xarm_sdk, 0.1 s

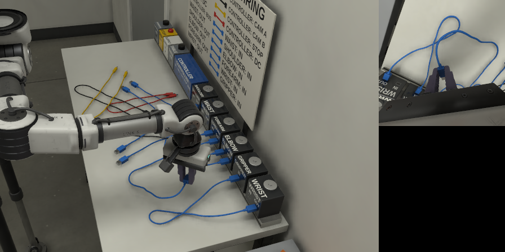R 639 -350 891, 8 6 -99, -77 63 -2, 15. Base. Camera 364 -1055 1696, 28 72 -64, 95 -31 6
arm.set_servo_cartesian([639.3, -350.0, 891.1, -178.6, 5.9, -129.2])
arm.set_gripper_position(114)
base.move(0.0, 0.0, 0.0)

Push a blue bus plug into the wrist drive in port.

arm.set_servo_cartesian([672.0, -372.7, 886.7, -177.8, 8.1, -147.6])
arm.set_gripper_position(0)
